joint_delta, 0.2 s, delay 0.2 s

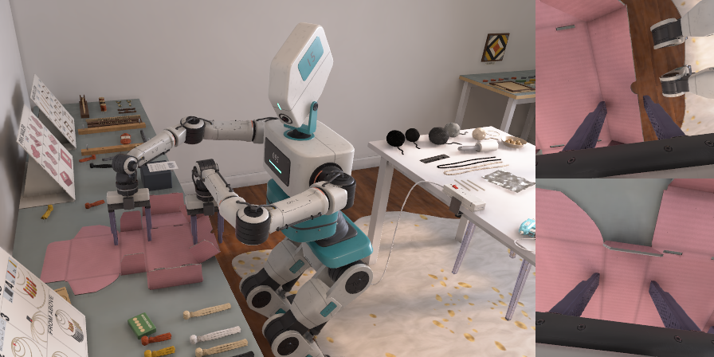R joints 96 11 -105 48 -69 78 -49, 613 -83 16, 2 14 -99, -99 12 0, 95. L joints 89 18 -85 105 90 -94 -10, 387 23 28, 0 0 -100, -99 11 0, 70. Torso joints 195. Base. Camera 717 1238 907, -36 -81 -46, -92 38 4

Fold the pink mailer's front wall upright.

R490497498494499494494501 L510493514450509492458500 B500500500
